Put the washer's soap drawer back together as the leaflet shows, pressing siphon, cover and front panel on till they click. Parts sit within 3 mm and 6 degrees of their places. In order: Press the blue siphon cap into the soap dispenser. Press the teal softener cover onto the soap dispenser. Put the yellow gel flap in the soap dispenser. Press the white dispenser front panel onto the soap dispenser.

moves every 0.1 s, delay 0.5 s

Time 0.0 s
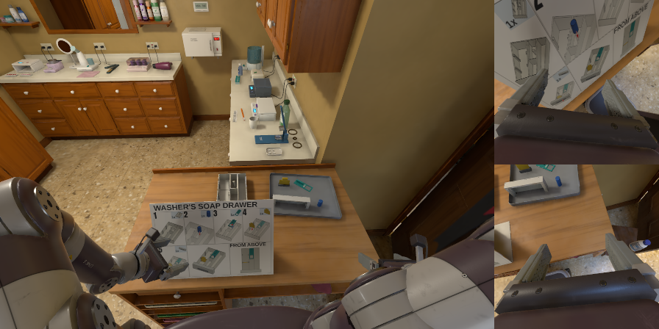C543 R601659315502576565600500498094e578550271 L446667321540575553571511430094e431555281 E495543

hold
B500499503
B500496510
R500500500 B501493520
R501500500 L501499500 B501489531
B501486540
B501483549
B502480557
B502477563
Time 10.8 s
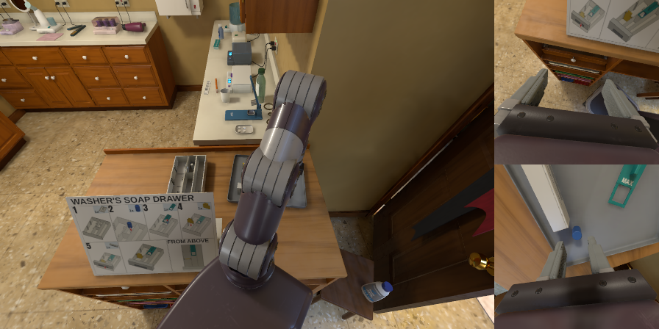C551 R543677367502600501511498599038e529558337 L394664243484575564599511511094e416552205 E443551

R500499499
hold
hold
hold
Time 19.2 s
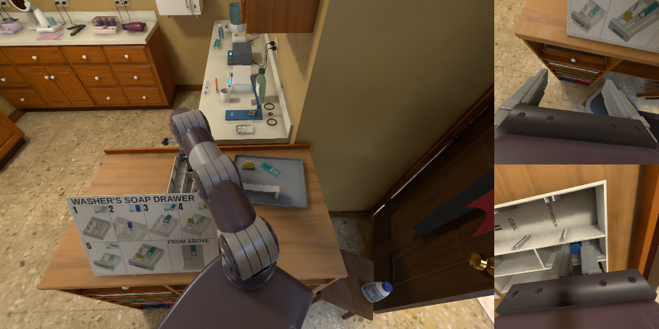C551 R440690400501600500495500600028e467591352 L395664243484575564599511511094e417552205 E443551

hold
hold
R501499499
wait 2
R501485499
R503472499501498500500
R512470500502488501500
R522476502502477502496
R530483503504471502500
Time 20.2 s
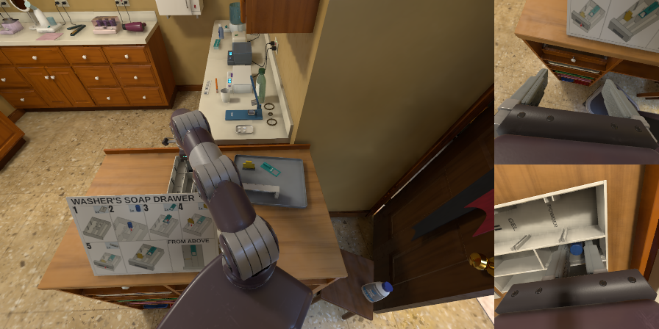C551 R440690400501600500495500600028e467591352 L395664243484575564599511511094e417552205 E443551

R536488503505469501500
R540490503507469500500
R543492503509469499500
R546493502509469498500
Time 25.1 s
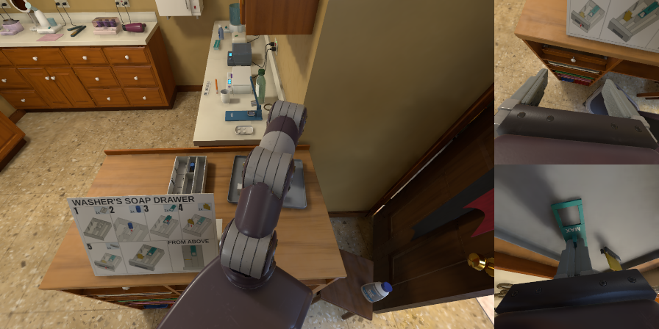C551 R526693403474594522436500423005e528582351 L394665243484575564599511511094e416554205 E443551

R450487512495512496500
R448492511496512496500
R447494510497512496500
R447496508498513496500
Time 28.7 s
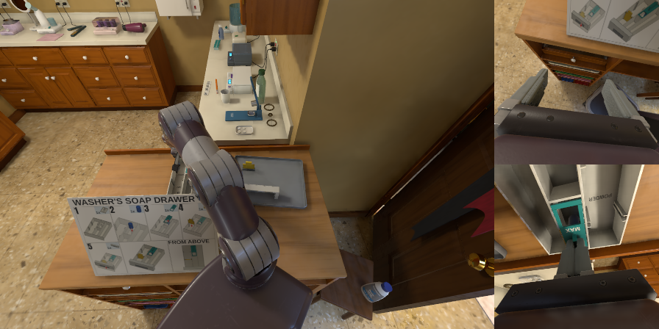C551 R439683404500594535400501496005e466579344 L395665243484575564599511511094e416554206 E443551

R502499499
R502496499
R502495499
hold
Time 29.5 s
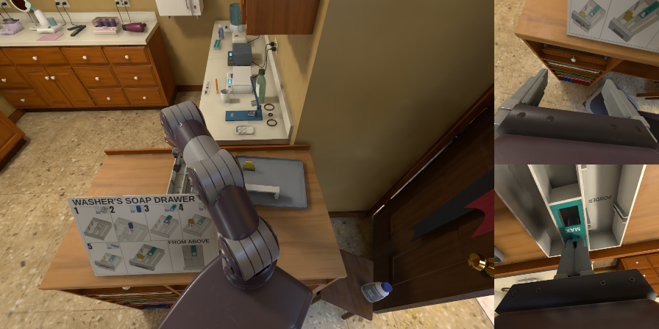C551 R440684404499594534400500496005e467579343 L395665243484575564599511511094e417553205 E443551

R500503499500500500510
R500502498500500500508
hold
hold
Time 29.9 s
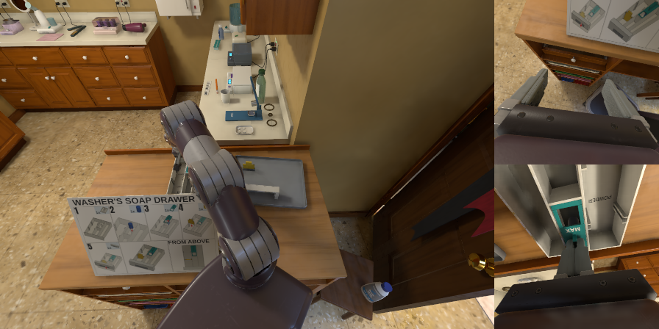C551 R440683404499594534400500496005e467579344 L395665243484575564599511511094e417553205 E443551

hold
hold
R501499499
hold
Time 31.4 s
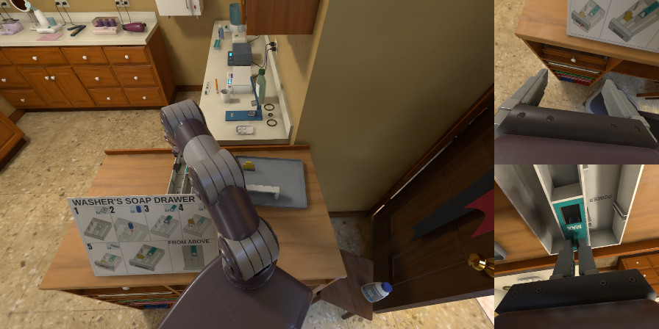C551 R441679404499594533400500496025e468575343 L395665243484575564599511511094e417553205 E443551

R550492495499502501500
R551493494498503500500
R552495492496503499500
R552498491495503498500
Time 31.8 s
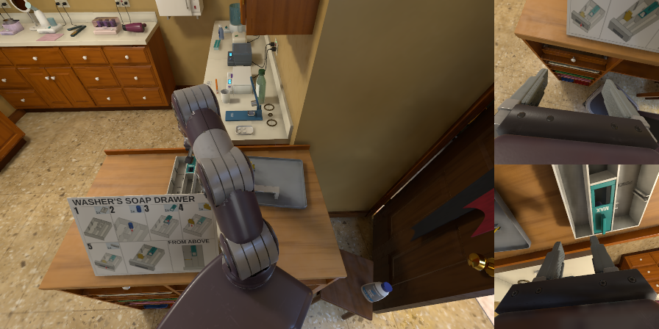C551 R459671403497595532400496500046e480565342 L395665243484575564599511511094e417553205 E443551

R550501491494503497500
R544504492495502497500
R537508492496502498500
R527509493497502498500
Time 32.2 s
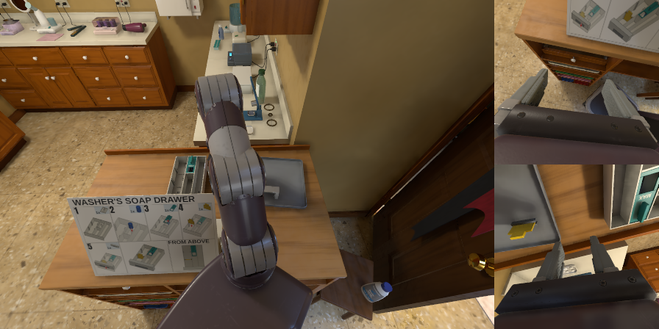C551 R481669401497595529400496503046e492560341 L395665243484575564599511511094e416554205 E443551

R517508496498502499500
R508505497
R503501498
hold
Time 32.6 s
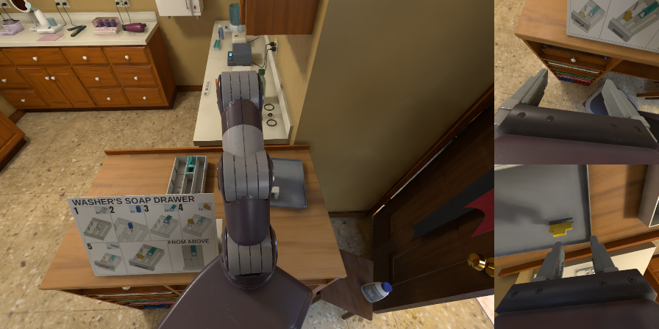C551 R498670398500597523400498506046e500559342 L394665243484575564599511511094e416554205 E443551

hold
hold
hold
R499499499
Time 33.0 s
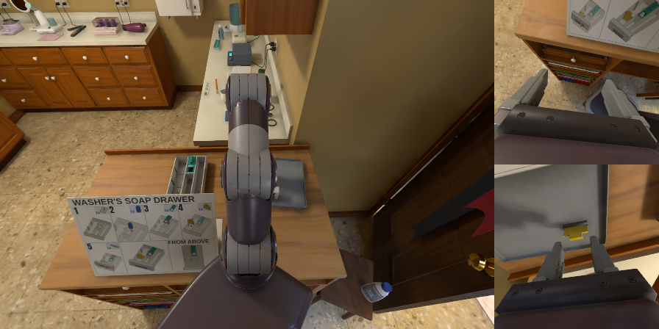C551 R504673397501598521400499508046e504561343 L395665243484575564599511511094e416554205 E443551

hold
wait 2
R501508501501500499500
R501516504501499499500
R501518505
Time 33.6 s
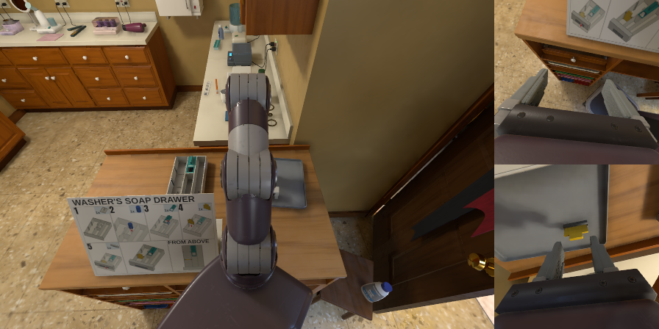C551 R504673397501598521400500509046e504561343 L395665243484575564599511511094e416554205 E443551

R501517504
R501514502501500500500
R501510501
R501504500
hold
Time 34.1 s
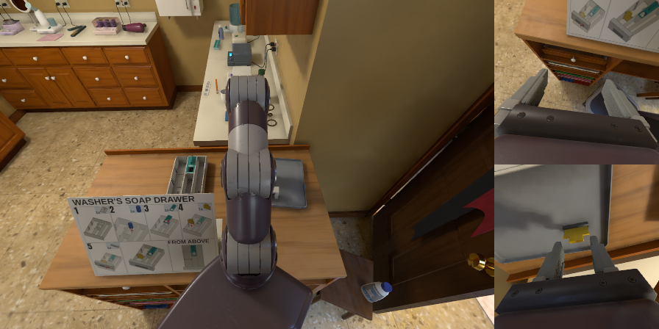C551 R504678398502598521400501508046e504565347 L395665243484575564599511511094e416554205 E443551

hold
R500499499500500500460
R500499499500500500460
R500499499500500500469
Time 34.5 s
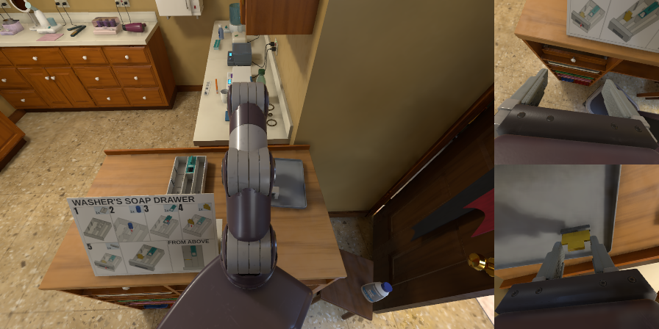C551 R505684399502598522400500508046e504569349 L395665243484575564599511511094e416554205 E443551

hold
R500496499
R499484499
R496471498
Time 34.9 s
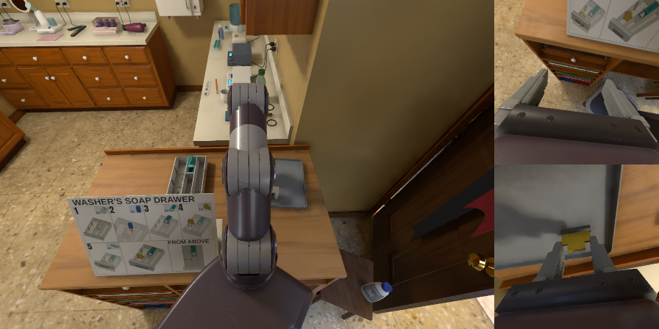C551 R505684399502598522400501508027e504569349 L395665243484575564599511511094e416554205 E443551

R484463496500499500500
R470461495500498501500
R457468494503498503500
R449479492505497505500
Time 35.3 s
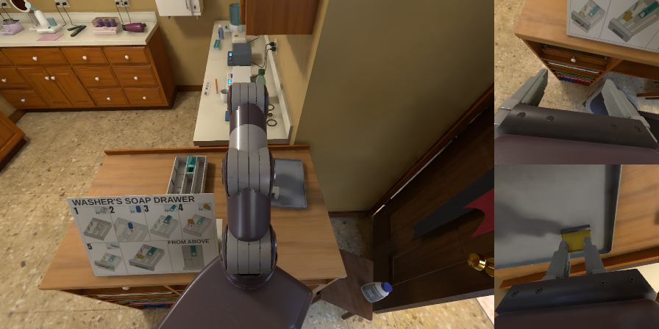C551 R504681399502598522400501508027e504567348 L394665243484575564599511511094e416554205 E443551

R446487491506497507500
R445493490507497507500
R445496488505497505500
R446497486502497503500
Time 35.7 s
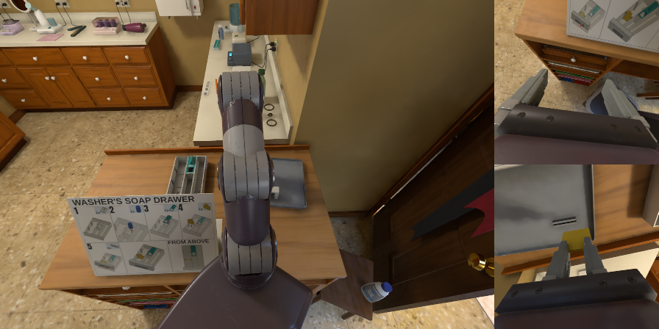C551 R495668398501597523400500506027e500559342 L394665243484575564599511511094e416554205 E443551

R446500484498498500500
R447502482495498498500
R449504480493498496500
R451507479492498495500
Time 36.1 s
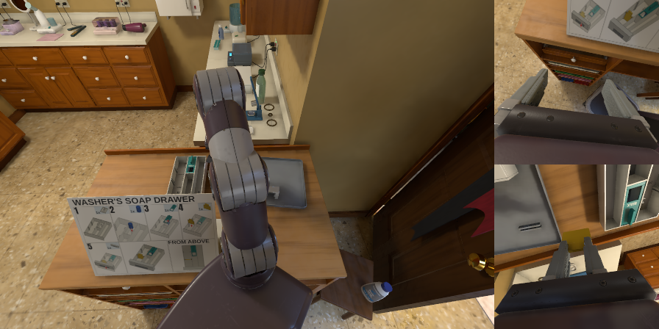C551 R472663395492594532400492501027e491554335 L395665243484575564599511511094e416553205 E443551

R456510481492498496500
R463512483494498497500
R473512488496499499500
R483511492498499500500
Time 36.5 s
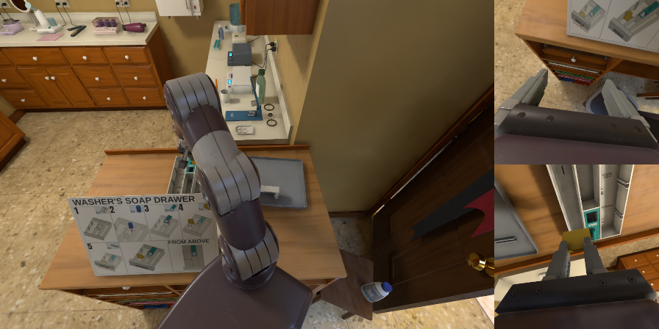C551 R449663388493596528400494499027e479556332 L395665243484575564599511511094e417554205 E443551

R493506496
R499501498
hold
hold
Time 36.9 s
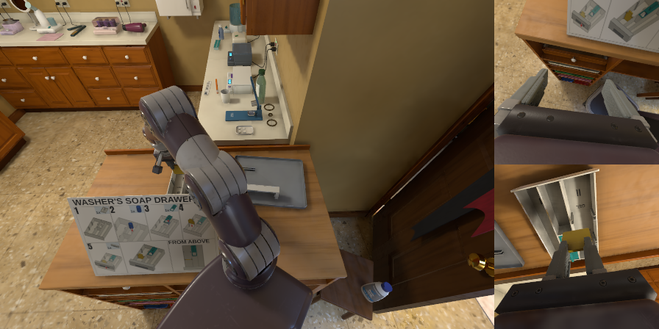C551 R431669380500598518400501496027e464565331 L395665243484575564599511511094e417553205 E443551

R500503500
R500506500499500500500
R500507499
R500506500
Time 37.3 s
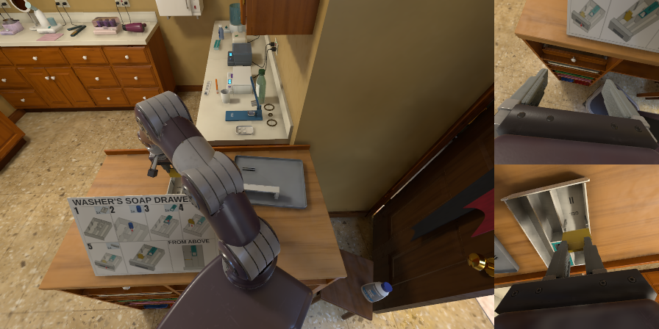C551 R428671379499598517400500496027e463566331 L395665243484575564599511511094e417553205 E443551

R501508500
R501512499
R501516499
R501517499
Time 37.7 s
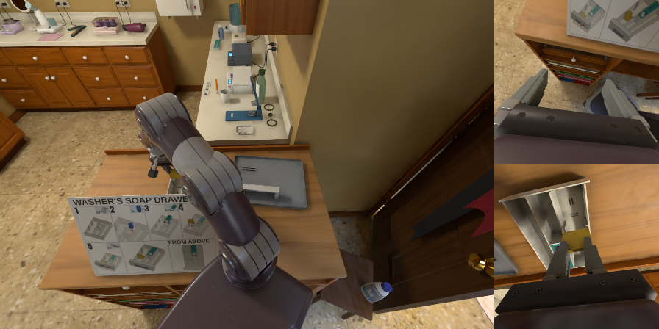C551 R428673379500599516400500496027e462568332 L395665243484575564599511511094e417553205 E443551

R501515499
R500512500
R500507500
R501502499
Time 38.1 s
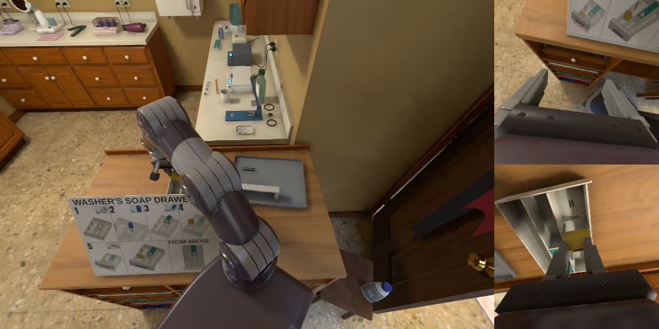C551 R428679379500599516400500496027e460571334 L395665243484575564599511511094e417553205 E443551

hold
R501499499
hold
hold
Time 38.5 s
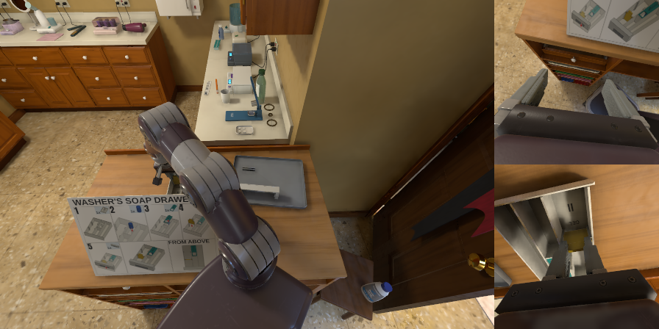C551 R428684379499599516400500496027e459575335 L395665243484575564599511511094e417553205 E443551

R501499499500500500510
R501499499500500500508
hold
hold
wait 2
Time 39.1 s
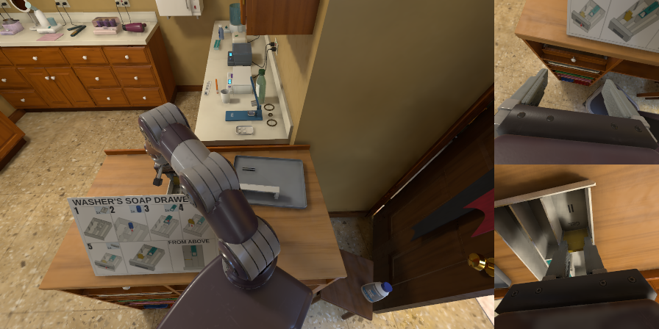C551 R428684379499599516400500496029e459575335 L395665243484575564599511511094e417554205 E443551

R501485500
R504472500500498500500
R521471499499488496500
R540477498498477493511
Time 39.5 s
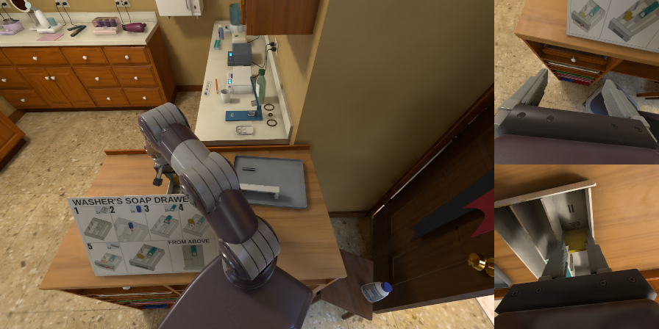C551 R428684379499599516400500496035e459575335 L395665243484575564599511511094e417554205 E443551

R554485498500473493500
R562492497502472494500
R564496496502473495500
R564499494502474495500
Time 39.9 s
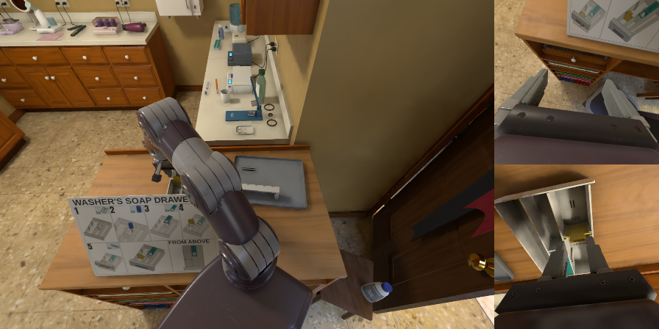C551 R432676379500599516401502488035e463568333 L395665243484575564599511511094e417554205 E443551

R564501491499475492500
R565501489496476490500
R566503487493477488500
R565504485490477487500
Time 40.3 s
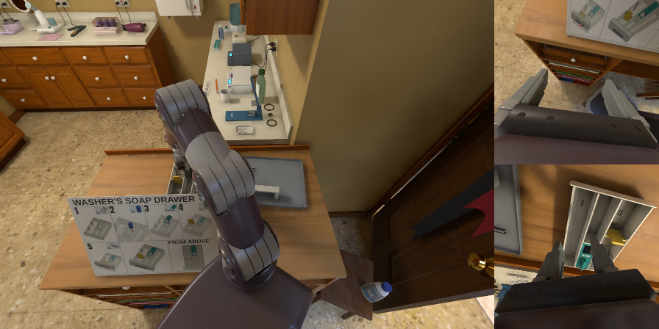C551 R457671378501598518415510449046e477558332 L395665243484575564599511511094e417554205 E443551

R564506484488477487500
R562507485487477487500
R553509486488479489500
R543510488490481492500
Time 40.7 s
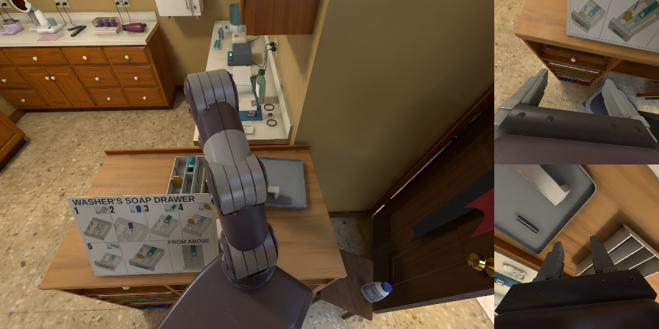C551 R485672374507599515441516421046e490554334 L395665243484575564599511511094e416554205 E443551

R530509491493485494500
R519507495496490496500
R509504497498495497500
hold
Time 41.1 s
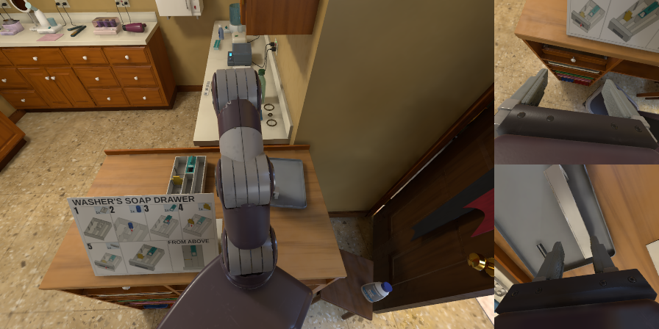C551 R508675368519598503470508405046e499555337 L394665243484575564599511511094e416554205 E443551

hold
R500499500500500500500
hold
hold
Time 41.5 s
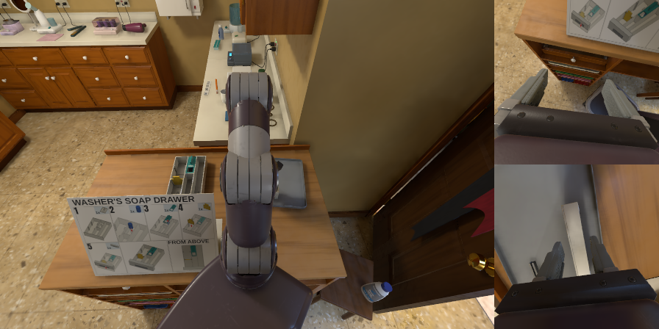C551 R519679365525597498490500400046e504559340 L394665243484575564599511511094e416554205 E443551

R489500500
R479502502
R481508502
R490514501
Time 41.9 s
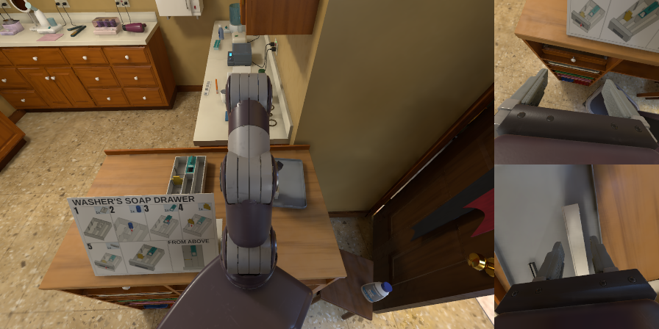C551 R519679365526597497491500400046e504559340 L395665243484575564599511511094e416554205 E443551

R498515499
R502512499
R502506499
hold
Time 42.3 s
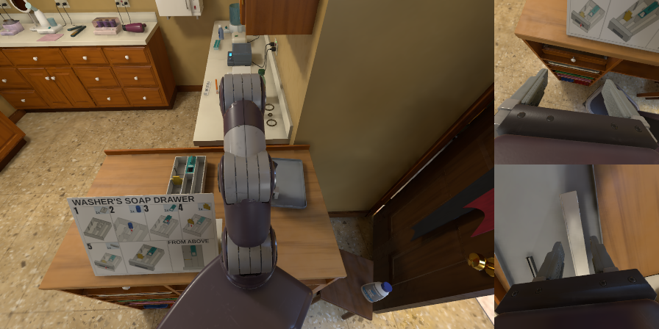C551 R514680366526596498491500400046e501560341 L394665243484575564599511511094e416554205 E443551

hold
R500499499500500500460
R501499499500500500460
R501499499500500500460
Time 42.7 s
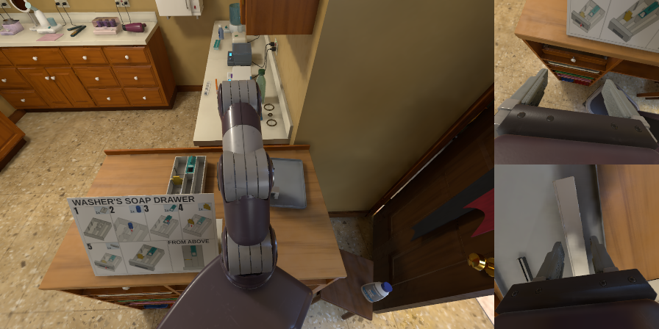C551 R513687366526597497491500400046e499565344 L394665243484575564599511511094e416554205 E443551

R500499499500500500490
R500497499500500500490
R500485499501502500490
R497471499502505501500
R490467499504515503500
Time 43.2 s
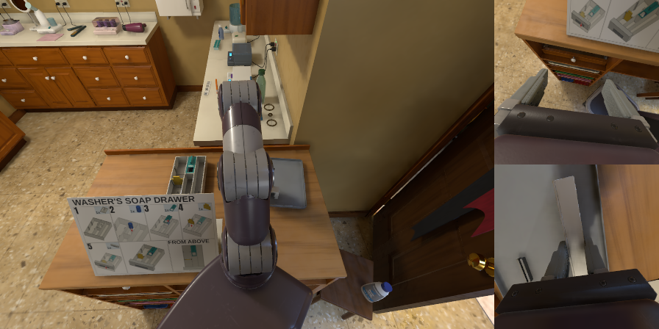C551 R513687366526597497491500400027e500565344 L395665243484575564599511511094e416554205 E443551

R483470499506526504500
R478474500507530506500
R475478500508531507500
R473481500509532508500
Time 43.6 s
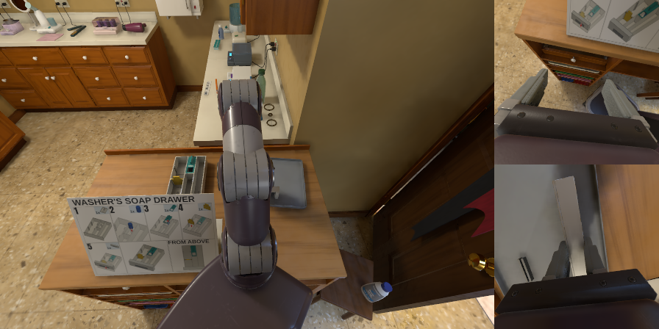C551 R513682366526597498488501401027e500560340 L395665243484575564599511511094e416554205 E443551

R472484499509532508500
R470486499509531509500
R469487499508531510500
R469489499507532511500
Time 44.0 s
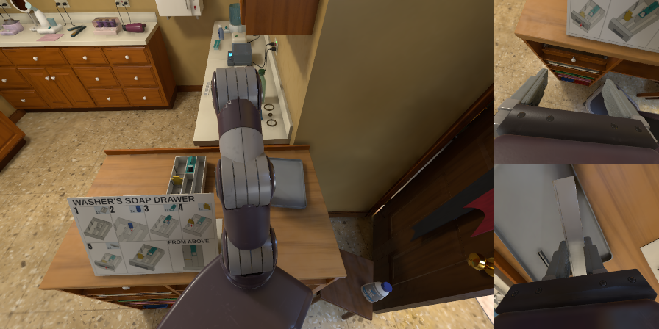C551 R506671366520598499457507410027e499553335 L395665243484575564599511511094e416554205 E443551

R468491499506532512500
R468494498504531512500
R469496496502532511500
R469499495499532511500
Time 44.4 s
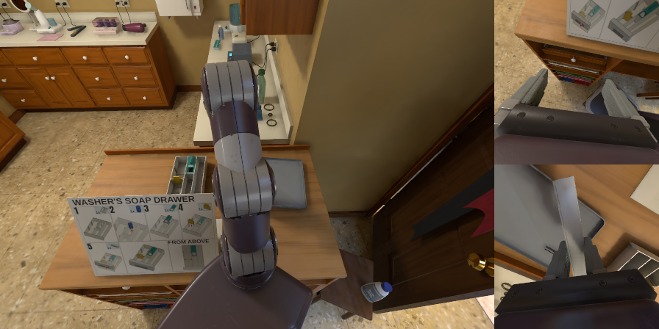C551 R492663366508599506416510447027e495547326 L395665243484575564599511511094e416553205 E443551

R468501494497532511500
R469503494495532510500
R470505494493532509500
R470507493491532508500
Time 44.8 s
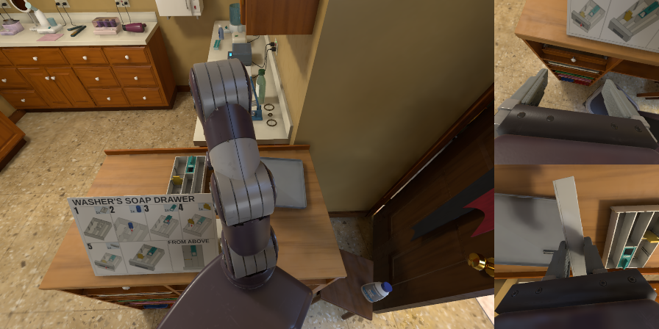C551 R478660366497599513400498493027e492545322 L395665243484575564599511511094e416553205 E443551

R471508492490532508500
R472509492490532507500
R473510493490531507500
R475511493490531506500
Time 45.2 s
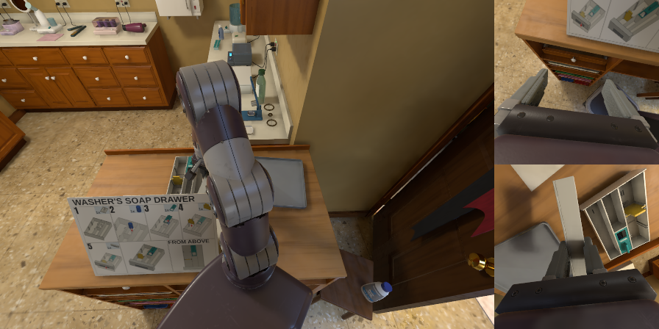C551 R465662363489599511410486541027e487547323 L395665243484575564599511511094e417554205 E443551

R477511493491530506500
R482510494492527505500
R486509495494523504500
R491507497496516503500
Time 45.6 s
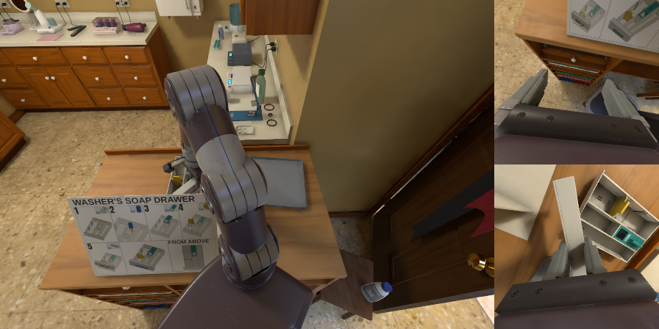C551 R454665361484599504437487577027e482550325 L395665243484575564599511511094e417553205 E443551

R495505498497511503500
R498502498498506502500
hold
hold
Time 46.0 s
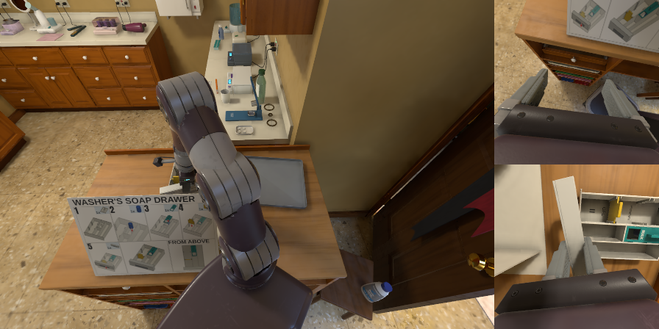C551 R443671358477597499482497598027e476555329 L395665243484575564599511511094e417553205 E443551

R500503499500501500500
R499507499500502500500
R499506499
R501504499500501501500
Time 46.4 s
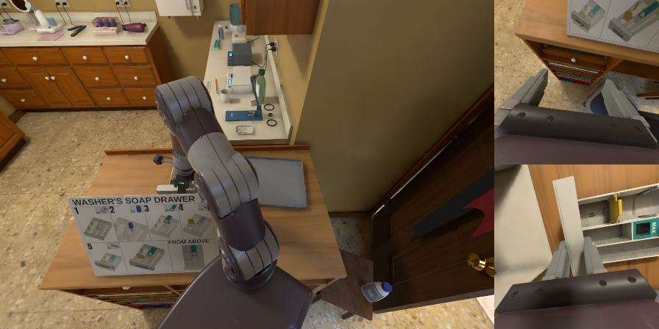C551 R441673357474597499496500600027e475557329 L395665243484575564599511511094e417553205 E443551

R502502500
R503503501
R502506501
R501510500
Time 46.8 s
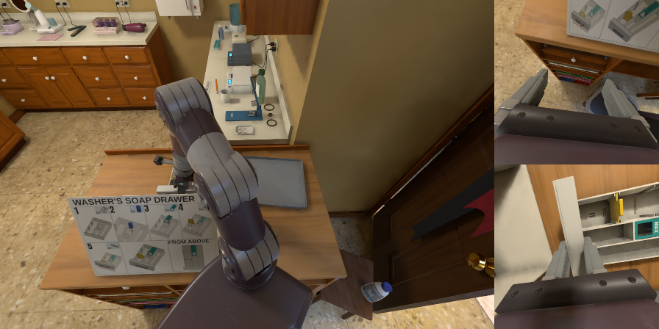C551 R441675357474597499497500600027e474559330 L395665243484575564599511511094e417554205 E443551

R500517500
R500523500
R501526499
R503529498
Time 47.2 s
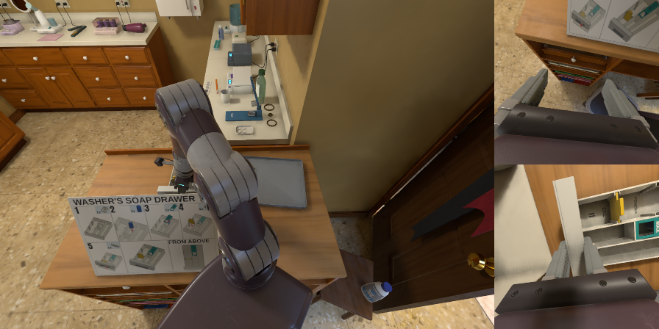C551 R441676358474597500498500600027e474559331 L395665243484575564599511511094e417554206 E443551

R500500503500500500500
hold
hold
hold
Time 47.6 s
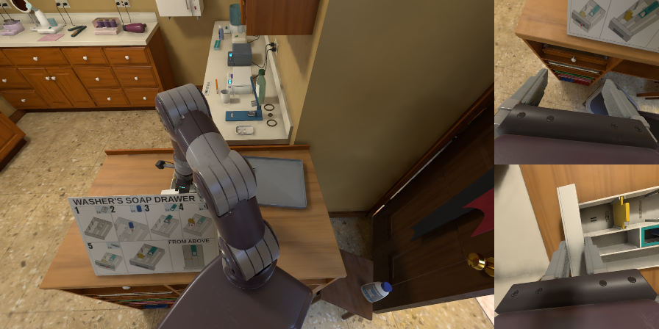C551 R440682359474597501498498600028e473563334 L395665243484575564599511511094e417554206 E443551

hold
hold
R501500500500500500513
hold
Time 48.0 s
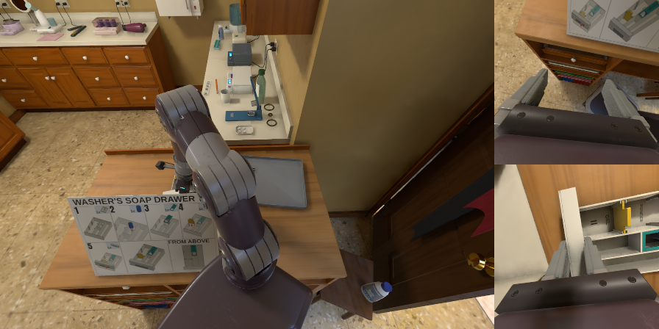C551 R440681358474597500498499600027e473563333 L395665243484575564599511511094e417554205 E443551

hold
hold
R501499498500500499500
R501499498500500496500
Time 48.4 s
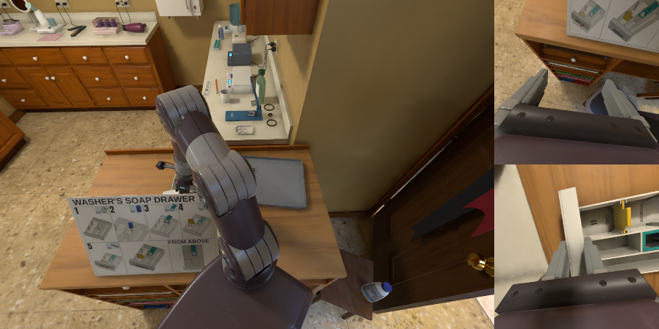C551 R440681358474597501498499600030e473563333 L395665243484575564599511511094e417554206 E443551

R501500499500500494500
R501500499500500492500
R501500499500500491500
R501500499501501491500
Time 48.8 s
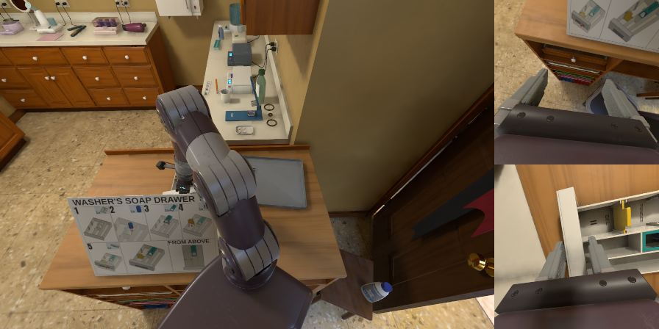C551 R440682358474597501498499600040e472563333 L395665243484575564599511511094e417554205 E443551

R501500499501501492500
R502500500501500493500
R502499500500500495500
hold
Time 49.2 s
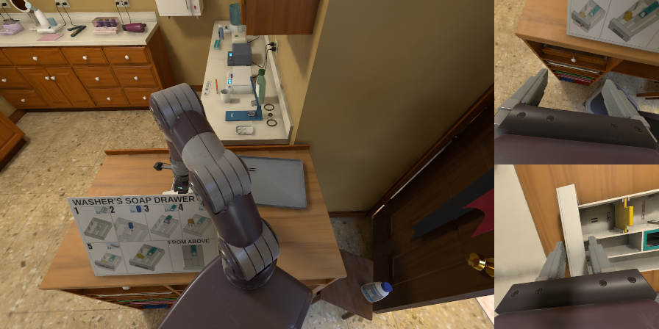C551 R440682358484599500498499600040e468562333 L395665243484575564599511511094e417554205 E443551

hold
hold
R501500499501500500460
hold
